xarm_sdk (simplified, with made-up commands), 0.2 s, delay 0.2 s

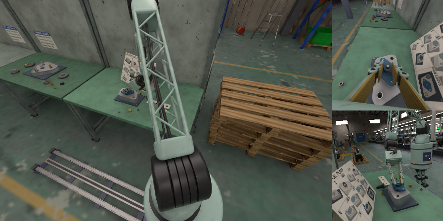R 712 -646 114, 75 -14 -65, -18 -98 1, 31. Base. Camera 11 136 859, 27 -64 -72, -92 -38 0
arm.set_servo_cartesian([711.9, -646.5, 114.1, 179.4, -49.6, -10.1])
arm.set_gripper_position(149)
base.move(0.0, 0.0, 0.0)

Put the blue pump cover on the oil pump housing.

arm.set_servo_cartesian([711.3, -646.2, 101.5, 179.4, -49.8, -10.1])
arm.set_gripper_position(0)
